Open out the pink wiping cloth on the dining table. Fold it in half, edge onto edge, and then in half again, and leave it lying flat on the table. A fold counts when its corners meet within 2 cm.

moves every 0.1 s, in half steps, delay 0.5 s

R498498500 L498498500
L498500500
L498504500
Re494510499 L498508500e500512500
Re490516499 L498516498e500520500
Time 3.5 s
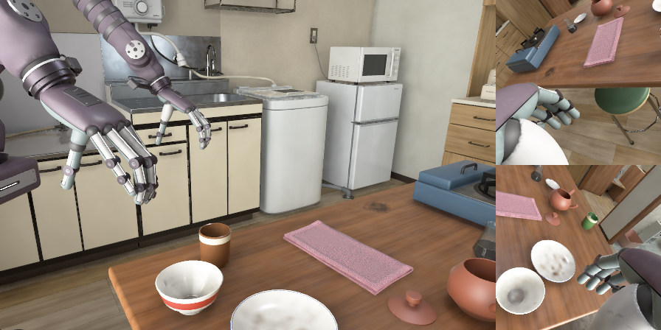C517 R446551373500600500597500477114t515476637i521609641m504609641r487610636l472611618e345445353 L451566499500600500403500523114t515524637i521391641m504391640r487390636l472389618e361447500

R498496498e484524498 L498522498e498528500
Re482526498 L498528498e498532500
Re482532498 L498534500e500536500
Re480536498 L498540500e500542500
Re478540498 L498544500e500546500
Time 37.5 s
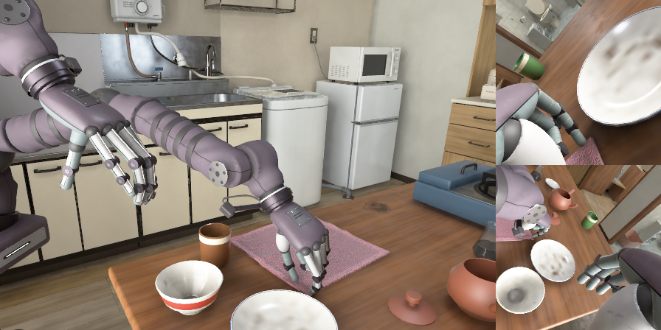C517 R446551373500600500597500477114t515476637i521609641m504609641r487610636l472611618e331482351 L525608397520598508441505580018t515482640i515435640m507465580r491468570l478468563e419536454

L493510507t501498501i500505500
L493510507t501498501i500505500
L493510507t501504501i500505500
L493512509i500505500
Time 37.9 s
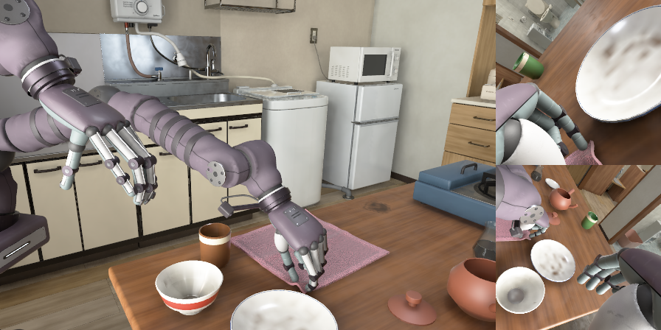C517 R446551373500600500597500477114t515476637i521609641m504609641r487610636l472611618e331482352 L524608398520598508441505580010t514477639i515440641m507465580r491468570l478468563e418535455

L493512509i500506500
Li500506500
L493506507i500506499
L495482506500498502500i501507499
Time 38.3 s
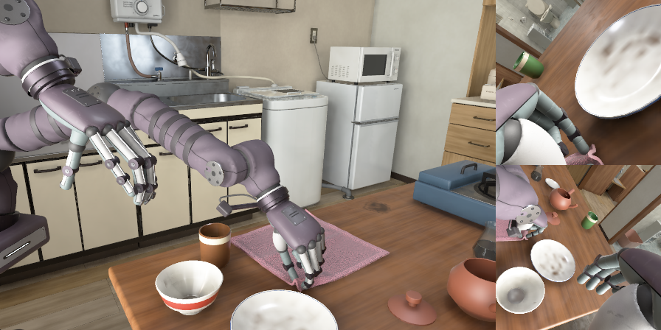C517 R446551373500600500597500477114t515476637i521609641m504609641r487610636l472611618e331482351 L524608399520598508441506581002t515472639i515445641m507465580r491468570l478468563e418533456

L493452507500498504500t501495500i501508497r500500499l500500499
L488418513497494506500t502483496i503517491m500500496r500500497l500500497
L481394524495490507500t502470491i505525485r500500496
L463400542493486511500t503469489i506527483m500500496r500500496l500499497e471434543
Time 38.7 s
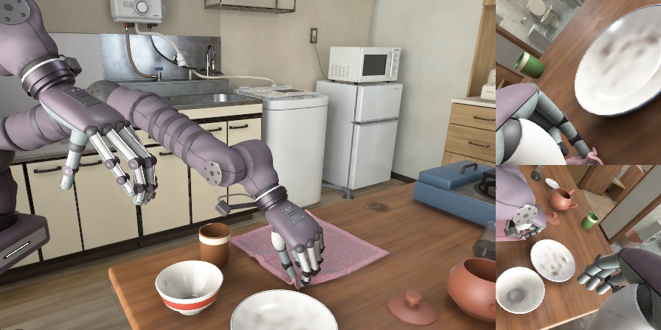C517 R446551373500600500597500477114t515476637i521609641m504609641r487610636l472611618e331482351 L523608400521598508441506581001t514473639i515451641m507465580r491468570l478468563e418532457

L449418561492482513500m500500496r500499496l500499497e463426558
L437452575492482515500i506528483m500500496r500499496l500499497
L435480577494484513500t503470489m500500496r500499497l500499497
L451498557497488510500t503469489m500500496r500499497l500499497
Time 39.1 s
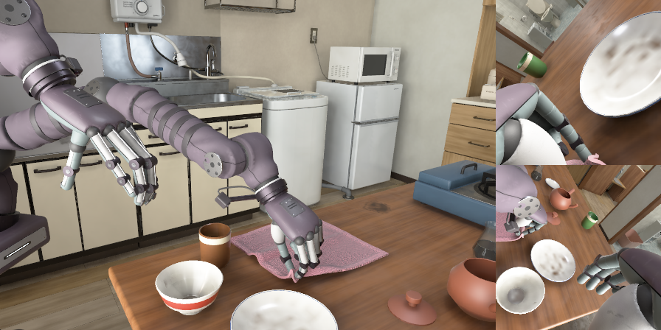C517 R446551373500600500597500477114t515476637i521609641m504609641r487610636l472611618e331482351 L522601402518598507439505579000t515474639i515456640m507464578r491468568l478468561e416527459

L472502531497494506500i506529483m500500496r500499497l500499497
Lm500500496r500499497l500499497
Lm500499496r500499497
L498498500t503468488i506529482r500499498l500499498
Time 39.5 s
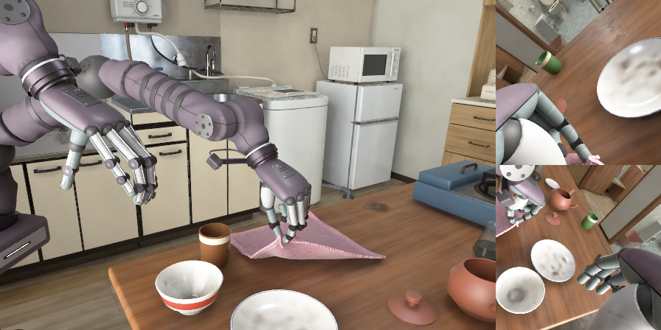C517 R446551373500600500597500477114t515476637i521609641m504609641r487610636l472611618e331482351 L515589409512599505433505574000t515473639i515456640m507464574r491467564l478467558e411518467

Lm500499498r500498498
hold
hold
L477500522500498502500
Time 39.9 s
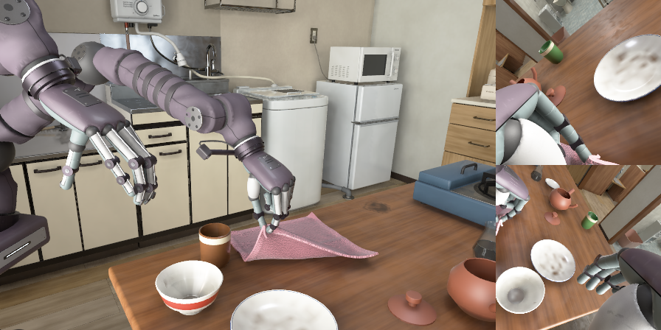C517 R446551373500600500597500477114t515476637i521609641m504609641r487610636l472611618e331482351 L509589416508600503429503570000t515473640i516457640m507464569r491466560l477466554e407512472

L459504544498496504500
L442510564497494508500
L442518564
L459516546497498506500
hold
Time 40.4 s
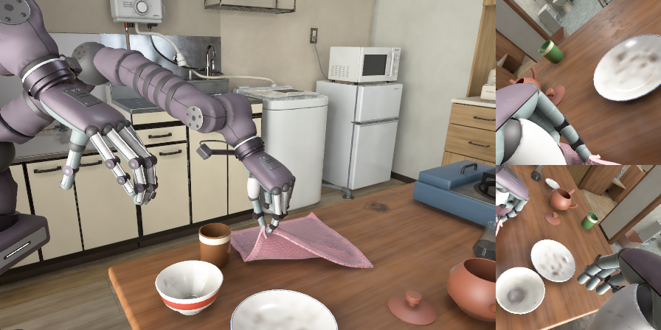C517 R446551373500600500597500477114t515476637i521609641m504609641r487610636l472611618e331482351 L509589416507600503429503571000t515473640i516457641m507462566r491463557l477465552e406512473

L491502507
hold
hold
hold
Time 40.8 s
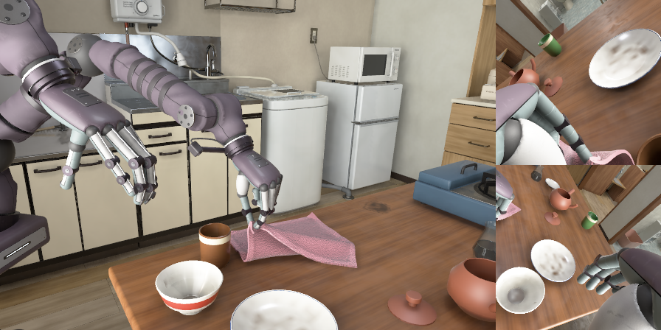C517 R446551373500600500597500477114t515476637i521609641m504609641r487610636l472611618e331482351 L502590424505600502427502569000t515473640i516457640m507462566r491463557l477465552e402507478

L486512515500498502500
L473528529500496504500
L461546544497494506500
L456554547497496506500
L459554544
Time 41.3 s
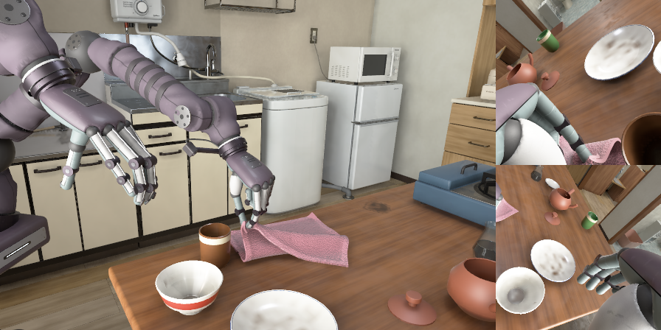C517 R446551373500600500597500477114t515476637i521609641m504609641r487610636l472611618e331482351 L499592427503600501427501569000t515473640i516457640m507462566r491463557l477465552e400506481

L468546537
L477528522
L489514511
hold
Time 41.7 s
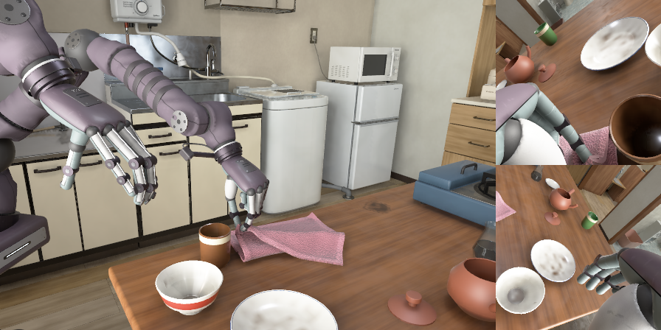C517 R446551373500600500597500477114t515476637i521609641m504609641r487610636l472611618e331482351 L495597432501600501426500567000t515473640i516457640m507462566r491463557l477465552e399505483

hold
hold
hold
Lt503471490i505525485m499500501r500501501l500500501
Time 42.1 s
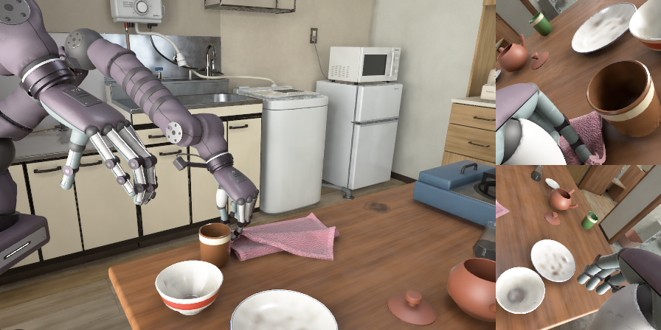C517 R446551373500600500597500477114t515476637i521609641m504609641r487610636l472611618e331482351 L490604437500600500425500567000t515473640i516457640m507462566r491463557l477465552e398504487

L498494500t502488496i502505494m499500504r500502505l500502504
L498490500t501507500i500482500m500504508r500505509l500502505
L498482500t500514500i499477500m500502511r500502508l501504508
L498472500t500518501i499473501r500501507l500502507
L502464498500500498500t500511500i499485500m500499506r500500505
L521458494507506493500t500503500i500495500
L544458487514514485500
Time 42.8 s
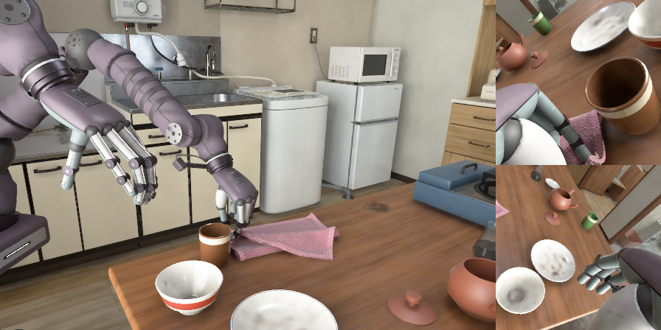C517 R446551373500600500597500477114t515476637i521609641m504609641r487610636l472611618e331482351 L490604437500600500425500567000t515473639i516456640m507462568r491464559l478465553e397504487

L575466480518518480500t500499500
L597476477521518478500
L613488477518516480500
L618494475516516482500
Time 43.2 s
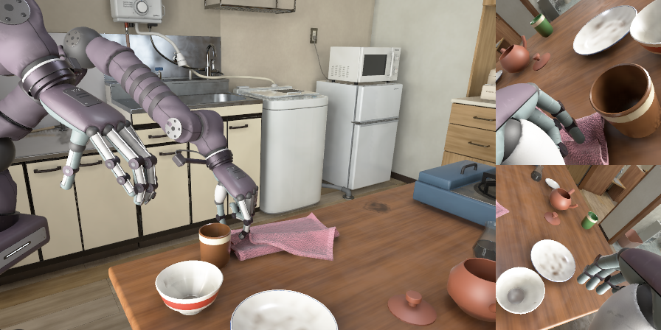C517 R446551373500600500597500477114t515476637i521609641m504609641r487610636l472611618e331482351 L490601437500600500425500567027t515488640i515428640m507465579r491467569l478469562e396503487

L620502475514516481500
L618508475514516481500
L618516475516516482500
L611524476516516480500
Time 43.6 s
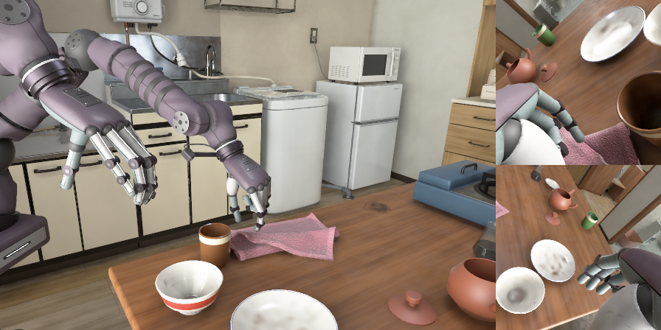C517 R446551373500600500597500477114t515476637i521609641m504609641r487610636l472611618e331482351 L503595435511599510432500573026t515487639i515429640m507465580r491468570l478469562e402508481

L593532480516514482500
L568536488514512483500
L541528495
L519514496505504493500
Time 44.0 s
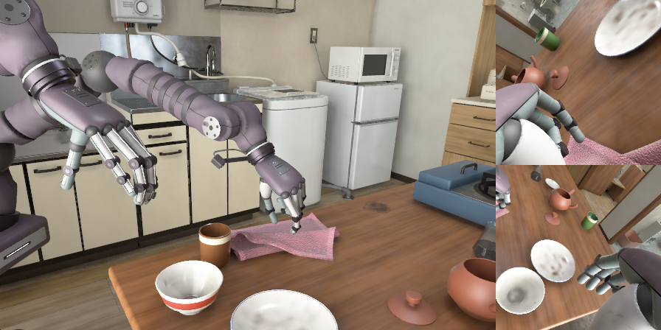C517 R446551373500600500597500477114t515476637i521609641m504609641r487610636l472611618e331482351 L521595432520597516438500579026t515487639i515429640m507464580r491468570l478469562e411519476

hold
hold
hold
L498514500498502498500
